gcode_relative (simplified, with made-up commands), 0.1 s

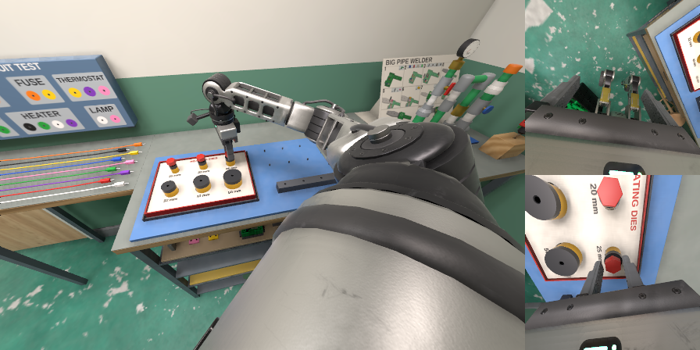R 462 -375 837, 0 0 -100, 86 -50 0, 35. L 361 136 1057, 0 0 -100, 0 -100 0, 110. Base. Head -53 46. Camera 88 -65 1215, 42 -56 -72, -80 -60 0

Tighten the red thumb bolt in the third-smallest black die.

T1 G91 G1 X-0.1 Y0.2 Z0.7 A0.0 B0.0 C11.3 S34.8
